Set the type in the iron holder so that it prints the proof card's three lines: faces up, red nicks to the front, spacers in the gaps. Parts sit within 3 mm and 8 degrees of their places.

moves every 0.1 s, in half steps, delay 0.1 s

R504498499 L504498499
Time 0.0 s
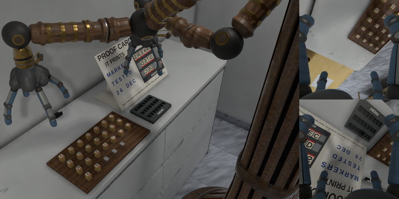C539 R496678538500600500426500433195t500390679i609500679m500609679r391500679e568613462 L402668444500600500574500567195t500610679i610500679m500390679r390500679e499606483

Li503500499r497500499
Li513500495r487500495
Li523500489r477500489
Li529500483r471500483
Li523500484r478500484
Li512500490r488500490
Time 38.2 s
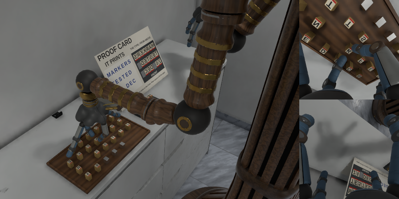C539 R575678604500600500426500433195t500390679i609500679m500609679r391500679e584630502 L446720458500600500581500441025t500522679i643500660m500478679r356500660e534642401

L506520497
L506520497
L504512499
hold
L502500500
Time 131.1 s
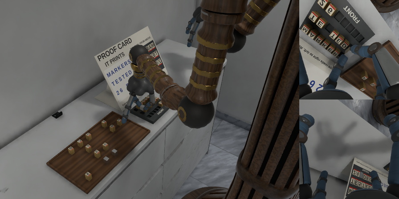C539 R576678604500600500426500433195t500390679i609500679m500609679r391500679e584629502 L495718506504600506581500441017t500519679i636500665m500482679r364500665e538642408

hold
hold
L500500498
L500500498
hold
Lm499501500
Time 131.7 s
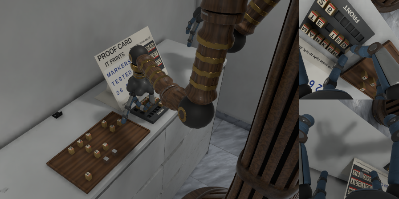C539 R576678604500600500426500433195t500390679i609500679m500609679r391500679e584629502 L494718506504600506581500441017t500519679i636500665m500482679r364500665e538642408

hold
hold
L502508500t500497499m500503498
L502518500m501503498
L502522498t500498499
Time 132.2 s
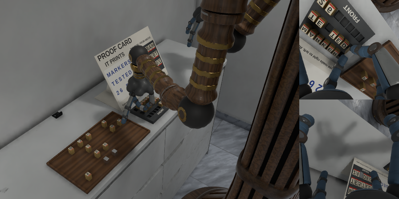C539 R576678604500600500426500433195t500390679i609500679m500609679r391500679e584629502 L494719506504600506581500441017t500518678i636500665m500481679r364500665e538642409

L502518498
L502514498
L502512500
hold
hold
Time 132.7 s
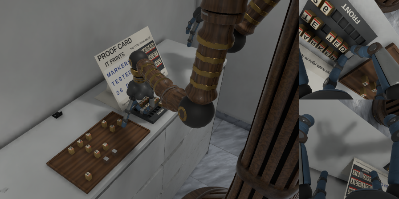C539 R576678604500600500426500433195t500390679i609500679m500609679r391500679e584629502 L494724506504600506581500441017t500518678i636500665m501481679r364500665e538643409

hold
L502506498
L502512498m500502499
Lt500499500m500501500
Lt500501500m500499500
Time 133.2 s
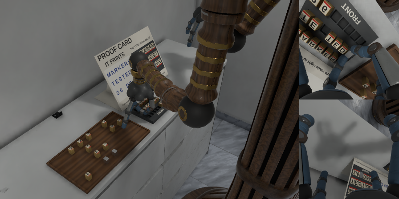C539 R576678604500600500426500433195t500390679i609500679m500609679r391500679e584629502 L494725506504600506581500441017t500518678i636500665m500482679r364500665e538643409

Lt500502500m500498500
Lt500503500m500497500
Lm500497501
L502500500t500503501m500496501
L502486498t500504501
L499470494m500496501
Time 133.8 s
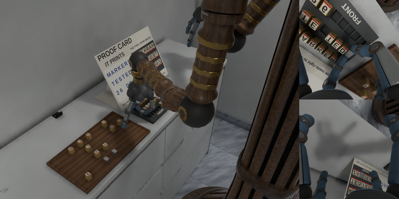C539 R576678604500600500426500433195t500390679i609500679m500609679r391500679e584629502 L494725506504600506581500441021t500521678i636500665m500479678r364500665e538643409

L485462474t500501500i504500497m500499500r496500497
L468466451i507500495r493500495
L454480427498500500500i507500495r492500494e484496456
L446494417i505500496e483494452
L443500411496500501500i503500498r497500497e487492454
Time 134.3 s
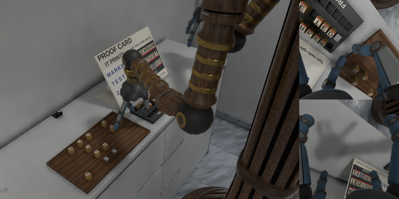C539 R576678604500600500426500433195t500390679i609500679m500609679r391500679e584630502 L486718494504600506581500441026t500523678i643500660m500477679r357500660e536642401

L441500411496500503500
L443498413496500503500i501500499
L443498413496500503500
L443498415496500503500e491490463
L443500415496498503500e489488463
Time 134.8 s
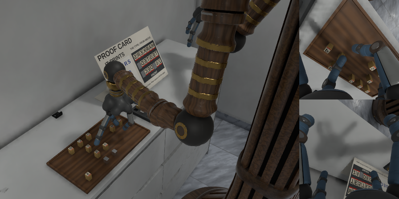C539 R576678604500600500426500433195t500390679i609500679m500609679r391500679e584630502 L470718470502600503581500441026t500523678i645500658m500477679r355500658e534639388

L448500420496500503500
L454502427496500503500
L468506447
L482510467498500502500
L491506483
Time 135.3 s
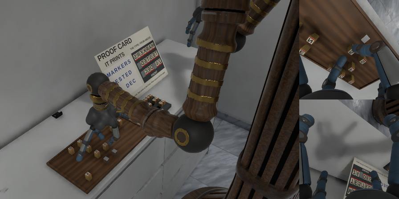C539 R575678604500600500426500433195t500390679i609500679m500609679r391500679e584629502 L457719452501600501581500441026t500523678i646500658m500477679r355500658e532636380

hold
hold
hold
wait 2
L504498499
L504498501
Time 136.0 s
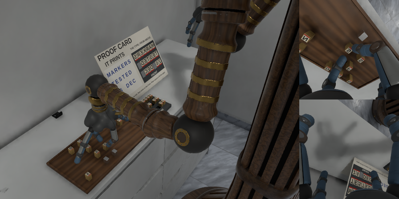C539 R575678604500600500426500433195t500390679i609500679m500609679r391500679e584629502 L456720450500600500581500441026t500523678i646500658m500477679r355500658e532636379

L504498501
hold
hold
L504510499
L506520499
L506518499
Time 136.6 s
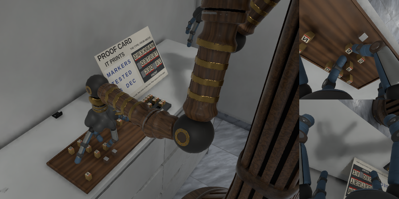C539 R575678604500600500426500433195t500390679i609500679m500609679r391500679e584629502 L456721450500600500581500441026t500523678i646500658m500477679r355500658e532636379

L504512499
L502506500
Le494500501
hold
Lt500498500m500502500
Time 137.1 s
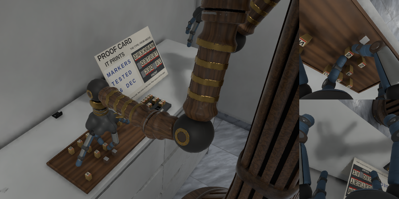C539 R575678604500600500426500433195t500390679i609500679m500609679r391500679e584630502 L457724450500600500581500441026t500523678i646500658m500477679r355500658e532636380

Lt500496500m500505500
hold
Lt500496500m500505500
Lt500499500m500502499
Lt500499499i496500503m500503498r503500503
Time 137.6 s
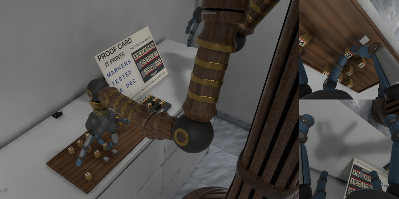C539 R575678604500600500426500433195t500390679i609500679m500609679r391500679e584630502 L457724450500600500581500441018t500519679i646500658m500481679r355500658e532636379

L504496499t500498499i494500505m500504498r504500503
L504480499t500497499i494500505r505500504
L505464503i496500504r505500504
L513454524i497500503
L526452550
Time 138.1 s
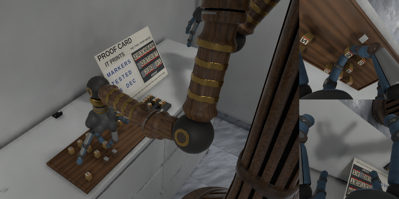C539 R575678604500600500426500433195t500390679i609500679m500609679r391500679e584630502 L457720451500600500581500441017t500518679i640500663m500482679r360500662e532636379

L539468576i501500499r502500502e498512543
L548490591e499516557
L551498596e505518568
L549498597i499500501r501500501e509518572
L549498597e512516575
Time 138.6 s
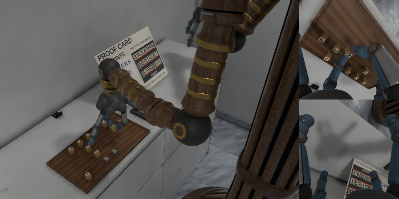C539 R575678604500600500426500433195t500390679i609500679m500609679r391500679e584630503 L467714471500600500581500441017t500518679i640500663m500482679r362500664e532639390

L551498596
L550498594i501500499
L550498592
L546500591
L542502582
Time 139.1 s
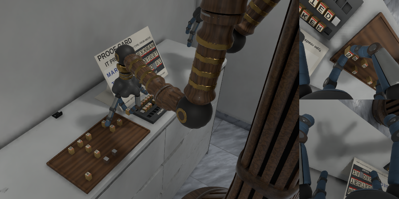C539 R576678604500600500426500433195t500390679i609500679m500609679r391500679e584630502 L480714498500600500581500441017t500518679i638500665m500482679r363500665e537643411

L531508559
L521512535
L509508515
hold
hold
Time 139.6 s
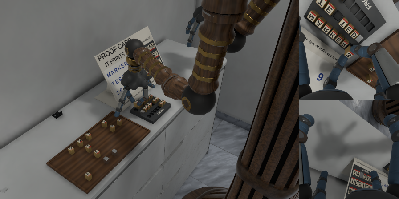C539 R576678604500600500426500433195t500390679i609500679m500609679r391500679e584630502 L487716513500600500581500441017t500518679i637500665m500482679r363500665e542643424

hold
hold
hold
hold
hold
hold
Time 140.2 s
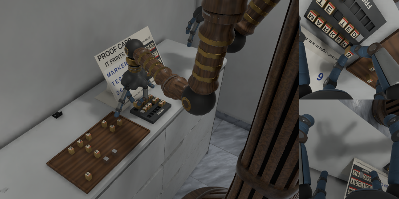C539 R576678604500600500426500433195t500390679i609500679m500609679r391500679e584630502 L486716512500600500581500441017t500518679i637500665m500482679r363500665e542643424

L501510496
L501520496
L502520498
L502518500
L502514500
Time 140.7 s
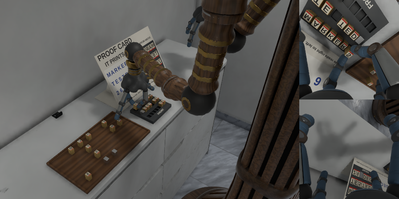C539 R576678604500600500426500433195t500390679i609500679m500609679r391500679e584630502 L486720512500600500581500441017t500518679i637500665m500482679r363500665e542643424

L502512498
L502506498
hold
hold
L502504498
L502510498t500498499m500502499
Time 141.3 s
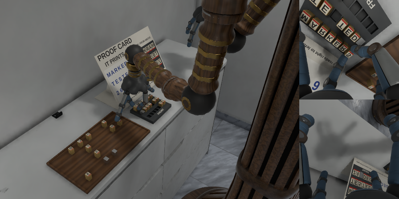C539 R576678604500600500426500433195t500390679i609500679m500609679r391500679e584630502 L486723512500600500581500441017t500518679i637500665m500482679r363500665e542643424

Lt500499500i501500499m500501500
L502500500t500501500i501500500m500499500
Lt500502500i501500500m500499500
Lt500502500m500498500
Lt500503500m500497500
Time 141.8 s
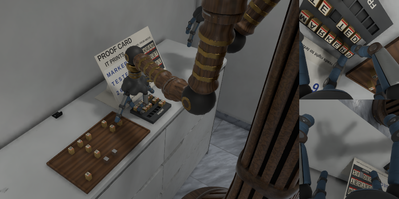C539 R576678604500600500426500433195t500390679i609500679m500609679r391500679e584630502 L486724512500600500581500441019t500520679i637500665m500481679r363500665e542643424

Lt500502500i502500498r498500498
Li506500495r494500496
L502496498r494500495
L502482498r495500496
L498468490i505500496r497500497
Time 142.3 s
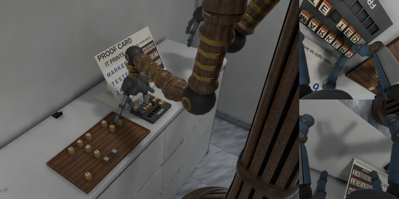C539 R576678604500600500426500433195t500390679i609500679m500609679r391500679e584630502 L486724512500600500581500441024t500522679i640500663m500478679r359500662e542643424

L491468461i504500496r497500498
L482480426
L474490405i502500498r498500499e465496413
L470496396498500500500
L470500394i501500499
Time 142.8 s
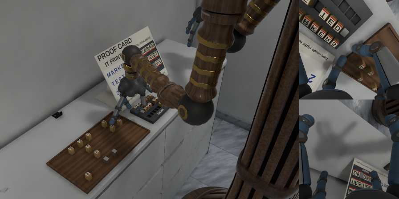C539 R576678604500600500426500433195t500390679i609500679m500609679r391500679e584630502 L483718499499600500581501441025t500522679i645500658m500478679r354500658e537643409

L470500394498498500500r499500499
L471498398e480480416
L473498397498500500500e483478420
L473500397496502501500e490476425
L473500397e495474428
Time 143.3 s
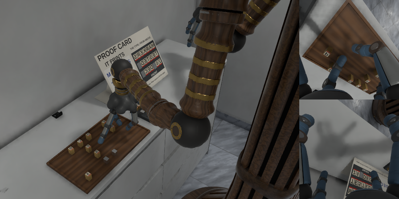C539 R576678604500600500426500433195t500390679i609500679m500609679r391500679e584630502 L474718470498600498581501441025t500522679i646500657m500478679r356500659e530637383

L473500401498500500500e498474433
L477500411496500503500e500476443
L484506436
L491512461
L496508480
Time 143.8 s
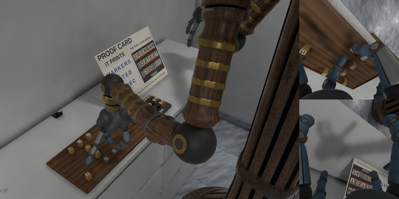C539 R575678604500600500426500433195t500390679i609500679m500609679r391500679e584629503 L467719445497600496580500441025t500522679i646500657m500478679r356500659e530630365

hold
hold
hold
hold
hold
L504498501
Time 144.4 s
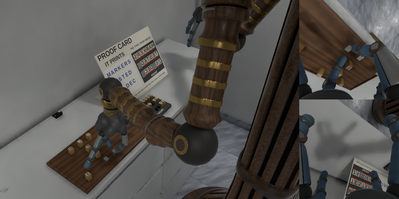C539 R575678604500600500426500433195t500390679i609500679m500609679r391500679e584630503 L466720443497600496581500441025t500522679i646500657m500478679r356500659e531630364

hold
hold
hold
L506514499
L506530499
L504528499
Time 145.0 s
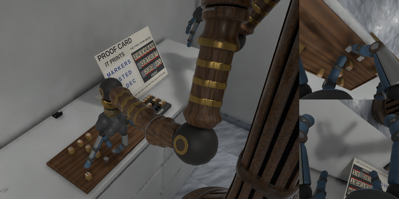C539 R575678604500600500426500433195t500390679i609500679m500609679r391500679e584629503 L467721443497600496581500441025t500522679i646500657m500478679r356500659e531630364

L504516499
L504506499
hold
hold
Lt500495500m500506500
hold
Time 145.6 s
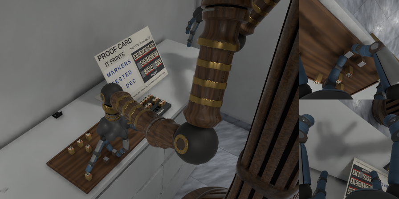C539 R575678604500600500426500433195t500390679i609500679m500609679r391500679e584629503 L467726443497600496581500441025t500522679i646500657m500478679r356500659e531631365

Lt500495500
Lt500498498i498500502m500504497r500500499
L502490500t500498498i495500504r501500501
L502474500i494500505r502500501
L510460510i494500505m500503499r501500500e495498497
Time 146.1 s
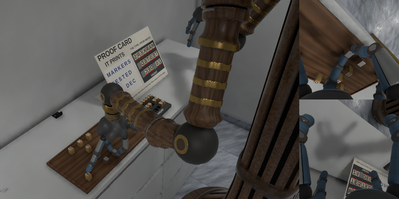C539 R575678604500600500426500433195t500390679i609500679m500609679r391500679e584630503 L467725443497600496581500441017t500519679i644500659m500482679r358500661e531630365

L522450530e495502505
L537458554i497500502r504500503e499512525
L550478574e500520543
L557494585e500524555
L559500587e503524558
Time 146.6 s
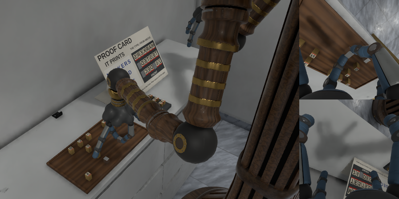C539 R575678604500600500426500433195t500390679i609500679m500609679r391500679e584630503 L474715454496600496581501441017t500518679i637500664m500482679r362500664e531632369

L559500587e506524562
L559498585e508522564
L559498585e509522568
L559498585e511520569
L559498587502500500500e516518572
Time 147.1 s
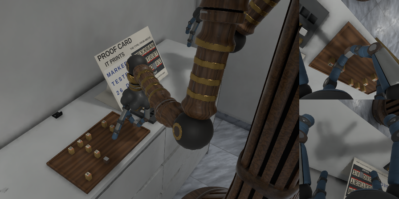C539 R575678604500600500426500433195t500390679i609500679m500609679r391500679e584629502 L489715478497600496581500441017t500518679i637500664m500482679r363500665e532638385

L557498585e518516574
L559498585e521516578
L559498585500500500500e523512581
L556498583
L553500578
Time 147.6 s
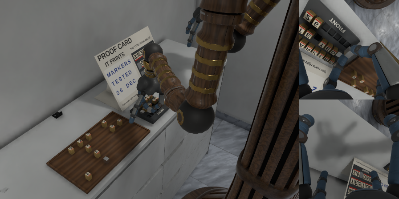C539 R576678604500600500426500433195t500390679i609500679m500609679r391500679e584630502 L505715502497600496581500441017t500518679i637500664m500482679r363500665e538642405

L542506559
L528510540
L516510519
hold
hold
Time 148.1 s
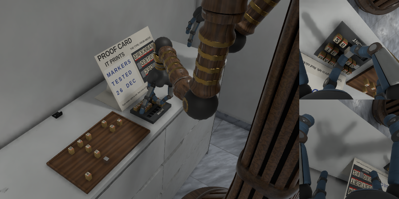C539 R576678604500600500426500433195t500390679i609500679m500609679r391500679e584630502 L515717517497600495581500441017t500518679i637500664m500482679r363500665e543643419

L500498498
hold
hold
hold
L499500496
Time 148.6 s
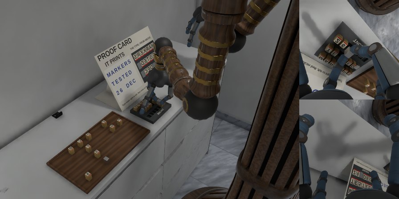C539 R576678604500600500426500433195t500390679i609500679m500609679r391500679e584630502 L515718517497600496581500441017t500518679i637500664m500482679r363500665e543643418

hold
hold
hold
L502510498
L502520498
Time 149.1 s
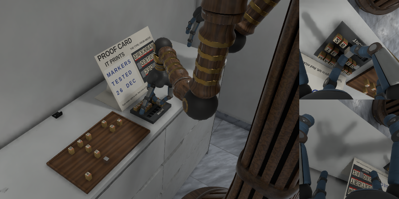C539 R576678604500600500426500433195t500390679i609500679m500609679r391500679e584630502 L514718517497600496581500441017t500518679i637500664m500482679r363500665e543643418

L502522500
L500518500
L500514498
L502512498
L502506498
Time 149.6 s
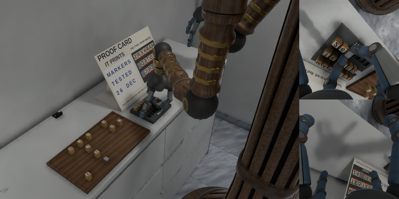C539 R576678604500600500426500433195t500390679i609500679m500609679r391500679e584630502 L514724517497600496581500441017t500518679i637500664m500482679r363500665e543643419

hold
hold
hold
L502506498
L502512498i500500501m500502499
Lt500499500i500500501m500501500
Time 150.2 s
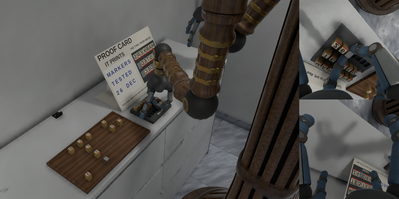C539 R576678604500600500426500433195t500390679i609500679m500609679r391500679e584630502 L514725517497600496581500441017t500518679i637500664m500482679r363500665e543643419

L501506496t500501500i499500500m500499500
Lt500502500i499500500m500498500
Lt500503500i501500499m500497500
Lt500504501i501500499m500496501
Lt500504501m500496501
